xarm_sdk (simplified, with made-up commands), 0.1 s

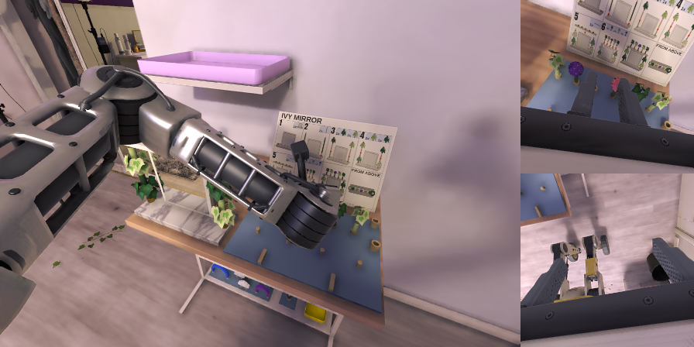R 387 -301 413, 0 0 -100, 0 -100 0, 110. L 511 76 217, 88 14 -45, 16 -99 -1, 28. Base. Head 21 35. Camera 122 31 516, 77 29 -57, 36 -93 0
right.set_servo_cartesian([387.5, -300.5, 413.5, 179.9, 0.0, 0.0])
right.set_gripper_position(850)
left.set_servo_cartesian([511.0, 76.3, 217.1, -179.2, -63.6, 8.3])
left.set_gripper_position(213)
base.move(0.0, 0.0, 0.0)
head.move(21.0, 34.9)

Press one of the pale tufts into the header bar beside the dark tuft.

right.set_servo_cartesian([387.5, -300.5, 413.3, 180.0, 0.0, 0.0])
left.set_servo_cartesian([519.5, 34.6, 183.1, -179.3, -63.5, 8.0])
base.move(-0.1, 0.0, 0.0)
head.move(20.9, 34.9)
